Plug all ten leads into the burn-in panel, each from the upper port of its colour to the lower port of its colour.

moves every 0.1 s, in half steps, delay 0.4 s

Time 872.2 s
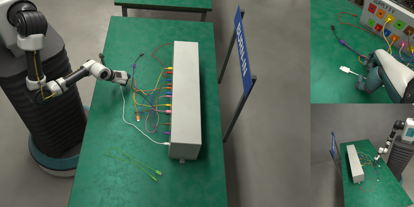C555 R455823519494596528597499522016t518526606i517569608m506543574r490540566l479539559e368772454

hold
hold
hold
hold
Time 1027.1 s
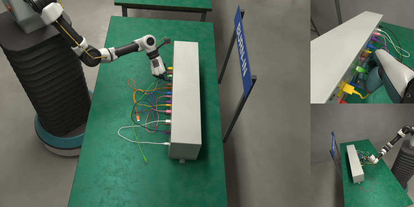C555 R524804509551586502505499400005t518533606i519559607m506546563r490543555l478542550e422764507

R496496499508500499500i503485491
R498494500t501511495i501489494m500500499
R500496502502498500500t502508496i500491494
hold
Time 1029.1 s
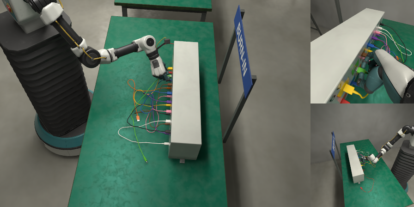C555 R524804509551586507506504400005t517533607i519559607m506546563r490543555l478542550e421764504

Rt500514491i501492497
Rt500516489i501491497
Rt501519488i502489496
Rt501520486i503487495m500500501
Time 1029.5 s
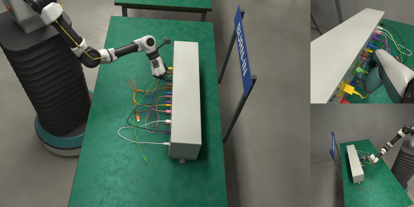C555 R524804509551586506506504400005t520532608i519557604m506546563r490543555l478542550e421764504

Rt501522484i503485493
Rt501521485i502486493
Rt500518487i502490495
Rt500520486i502488494
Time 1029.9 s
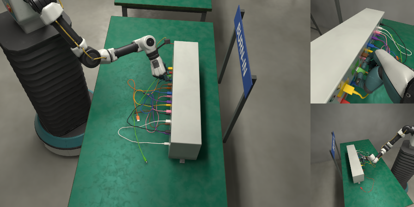C555 R524804509551586506506504400005t520532608i520557605m506546562r490543555l478542550e421764504

R500498502t501521485i502486493
Rt501519486i501487494
Rt503521484i499486492
Rt503521485
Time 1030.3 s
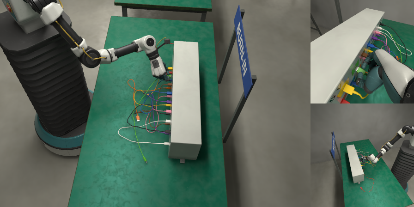C555 R524804509551585506506504400005t520532608i519558606m506546563r490543555l478542550e421763504

Rt502517488i502488494m500500499
Rt502518487i503487493
Rt502520485i503485491
Rt502515489i502489494
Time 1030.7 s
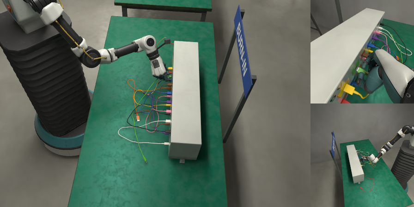C555 R524804509551586506506504400005t518533608i518559607m506546563r490543555l478542550e421763505

R498496502t501510492i500493496
R496496501t501510493
R494498501t501509494i502491496
R492498501i502490495
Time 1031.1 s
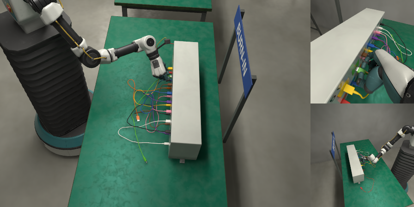C555 R524804509551586506506504400004t518533607i520559608m506546562r490543555l478542550e421763505

R492496501
R492496501
R494496501
Rt500508497i501490494m500500501
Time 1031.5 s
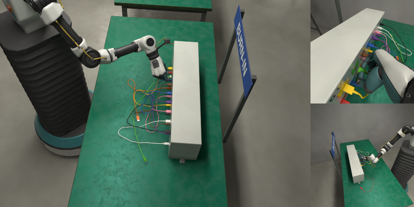C555 R524804509551586506506504400004t519534605i518561609m506546562r490543555l478542550e421764504

hold
hold
hold
hold
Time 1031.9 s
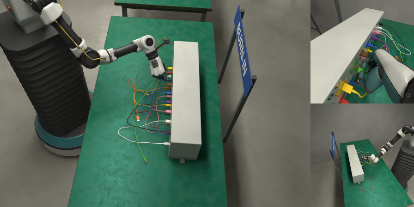C555 R523804509551585506506504400004t519534605i519561609m506546562r490543555l478542550e420764504

R478496501
R458496502
R446496504
R444494507500496502500
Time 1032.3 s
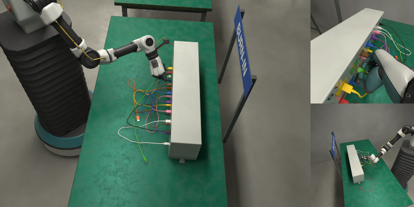C555 R523804509551586506506504400005t518533606i518560608m506546563r490543555l478542550e420764504

R449488512499486504500
R456484515499476504500
R465482520497470507500
R471486521497464507500
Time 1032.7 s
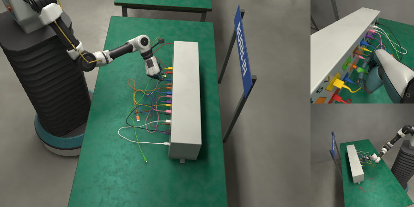C555 R515804509551586507506504400005t518533606i518560608m506546563r490543555l478542550e416765500

R475492522497462507500
R475498522495462507500
R475504522495464507500
R475508524495464507500
